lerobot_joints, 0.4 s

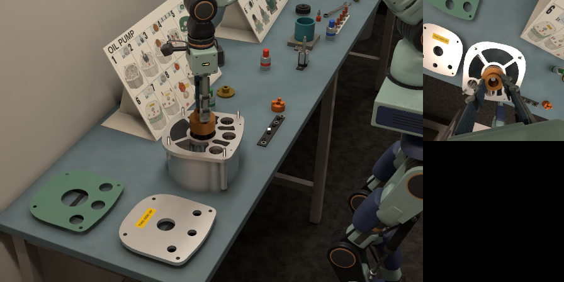R joints -38 40 3 76 -2 64 2, 486 373 194, 0 1 -100, 61 -79 -1, 41. Torso joints 387. Base. Camera -124 1621 1101, 34 -73 -59, -91 -42 -1
{"j1.pos": -37.5, "j2.pos": 40.0, "j3.pos": 2.6, "j4.pos": 75.7, "j5.pos": -1.5, "j6.pos": 64.2, "j7.pos": 2.3, "grip.pos": 30, "t1.pos": 386.8, "forward.pos": 0.0, "left.pos": 0.0, "turn_left.pos": 0.0}

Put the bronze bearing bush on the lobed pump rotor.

{"j1.pos": -37.8, "j2.pos": 41.0, "j3.pos": 2.4, "j4.pos": 76.7, "j5.pos": -1.9, "j6.pos": 62.3, "j7.pos": 2.7, "grip.pos": 23, "t1.pos": 387.1, "forward.pos": 0.0, "left.pos": -0.2, "turn_left.pos": 0.0}
